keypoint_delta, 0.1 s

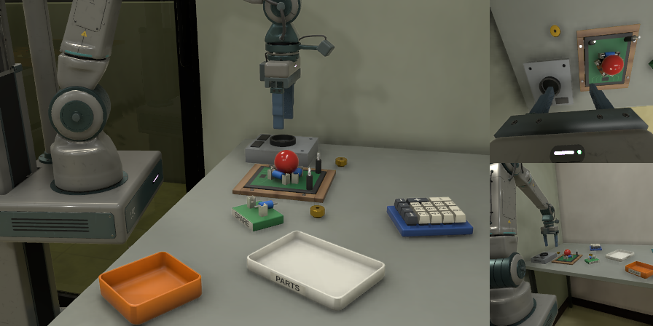R 72 291 1095, 0 100 0, -31 0 -95, 69. Camera 396, -1 33 94, 100 3 0

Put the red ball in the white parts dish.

R498490450500500500501500500
